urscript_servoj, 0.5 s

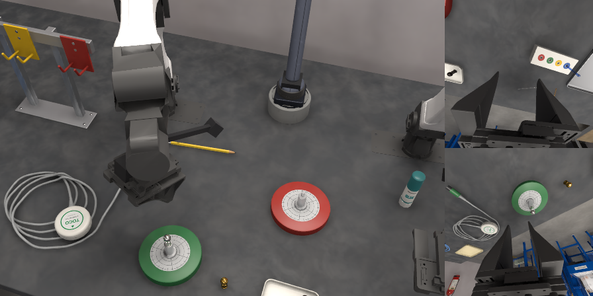R joints 20 16 78 77 101 51, 391 -180 152, 21 -13 -97, 53 85 0, 36. L joints 0 26 75 80 88 0, 397 295 111, -3 -3 -100, 0 100 -3, 75. Camera 814 34 827, -62 -15 -77, -22 97 -2
servoj([0.3456, 0.2746, 1.3682, 1.3385, 1.7636, 0.8879]) # right
rq_move(134) # right
servoj([-0.0003, 0.4521, 1.3124, 1.4048, 1.5403, 0.0030]) # left
rq_move(0) # left

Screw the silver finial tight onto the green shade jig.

servoj([0.3456, 0.2679, 1.3704, 1.3446, 1.7637, 0.8879]) # right
